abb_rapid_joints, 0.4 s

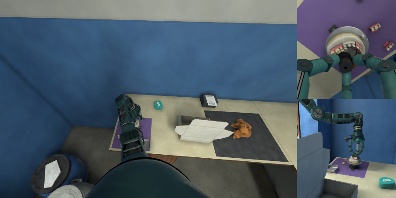R joints -13 36 56 -33 -94 -88, 564 68 958, -2 12 -99, -15 98 12, 28, tips 0 -23 152, 19 11 152, -19 11 152. Torso joints 844. Base. Camera 107 -7 1735, 64 -6 -77, -9 -100 0
MoveAbsJ [-12.8,35.6,56.3,-32.9,-93.8,-87.8], vmax, fine, tool0;
g_MoveTo 28.2;
Set_thumb [0.0,-23.2,152.2];
Set_index [18.9,10.9,151.9];
Set_middle [-19.2,11.1,152.5];
Set_torso [844.4];
Set_base [0.0,0.0,0.0];

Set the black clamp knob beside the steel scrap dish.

MoveAbsJ [-10.7,45.2,37.8,-19.4,-109.7,-37.2], vmax, fine, tool0;
g_MoveTo 28.9;
Set_thumb [0.0,-22.6,153.0];
Set_index [19.6,11.8,151.9];
Set_middle [-20.4,11.2,152.5];
